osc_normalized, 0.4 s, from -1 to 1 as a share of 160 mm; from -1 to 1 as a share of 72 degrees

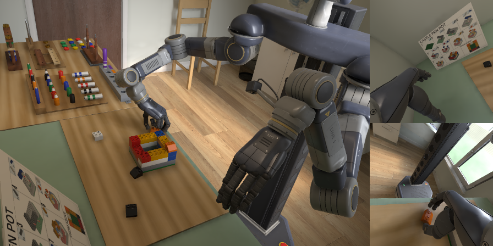R 341 -351 35, 0 0 -100, -65 76 0, 43, tips 15 18 124, 24 76 125, 7 76 125, -10 40 66, -22 39 60. L 547 186 288, 0 0 -100, -100 0 0, 96, tips 15 12 123, 21 -106 124, 4 -106 125, -13 -107 122, -28 -104 102. Base. Camera 962 393 718, -61 -57 -55, -74 66 12

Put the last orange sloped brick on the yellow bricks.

[-0.002, 0.000, -0.046, 0.000, 0.000, 0.000, 0.53, 0.007, 0.088, -0.012, -0.006, -0.046, -0.006, 0.000, -0.046, -0.012, 0.000, 0.000, -0.013, 0.005, 0.000, -0.013, 0.000, 0.000, 0.000, 0.000, 0.000, 0.000, -1.00, 0.000, 0.000, 0.000, 0.000, 0.000, 0.000, 0.000, 0.000, 0.000, 0.000, 0.000, 0.000, 0.000, 0.000, 0.000, 0.000, 0.000, 0.000]
